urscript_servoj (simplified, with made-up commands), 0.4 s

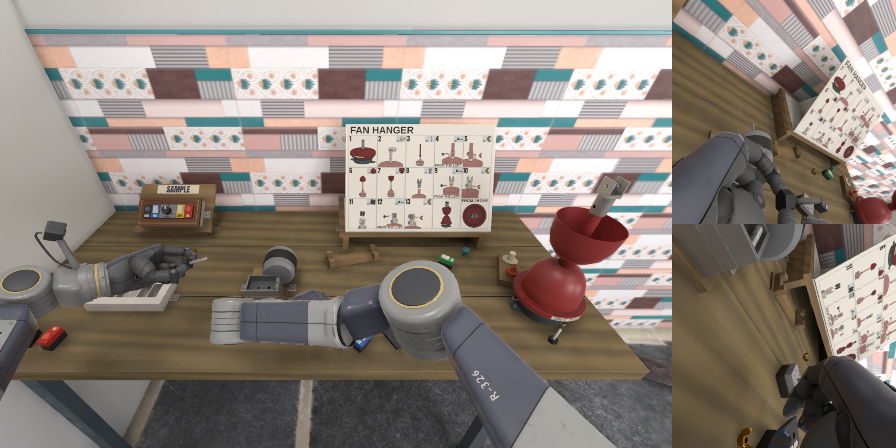R joints -24 80 -109 48 51 -102 80, 525 27 800, -7 -60 -80, 96 -25 10, 7, tips 18 31 106, 18 63 108, 6 44 74, -10 40 66, -21 39 59. L joints 70 56 -64 71 120 -71 23, 542 273 969, -7 -99 -12, -97 4 24, 5, tips 18 -32 107, 18 -60 108, 6 -45 63, -10 -43 56, -22 -42 51. Torso joints 500. Base. Head 0 36. Camera 121 3 1376, 81 0 -59, 0 -100 0
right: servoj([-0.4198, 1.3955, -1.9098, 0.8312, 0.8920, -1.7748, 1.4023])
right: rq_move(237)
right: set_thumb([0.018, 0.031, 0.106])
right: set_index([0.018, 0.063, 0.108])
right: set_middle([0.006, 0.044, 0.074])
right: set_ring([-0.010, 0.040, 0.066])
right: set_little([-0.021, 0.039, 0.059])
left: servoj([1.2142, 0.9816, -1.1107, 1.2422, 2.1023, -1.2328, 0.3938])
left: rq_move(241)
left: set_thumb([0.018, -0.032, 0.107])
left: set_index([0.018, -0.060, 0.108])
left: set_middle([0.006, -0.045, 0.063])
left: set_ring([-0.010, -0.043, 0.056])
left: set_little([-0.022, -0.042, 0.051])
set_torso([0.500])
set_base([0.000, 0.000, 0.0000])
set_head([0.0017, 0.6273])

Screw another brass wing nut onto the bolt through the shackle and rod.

right: servoj([-0.3637, 1.3644, -1.9261, 0.9181, 0.8587, -1.7612, 1.4627])
right: set_thumb([0.018, 0.032, 0.107])
right: set_index([0.018, 0.062, 0.108])
right: set_middle([0.006, 0.044, 0.075])
right: set_ring([-0.010, 0.040, 0.065])
left: rq_move(255)
left: set_thumb([0.018, -0.047, 0.099])
left: set_index([0.022, -0.042, 0.096])
left: set_middle([0.006, -0.045, 0.062])
set_base([0.000, 0.000, 0.0001])
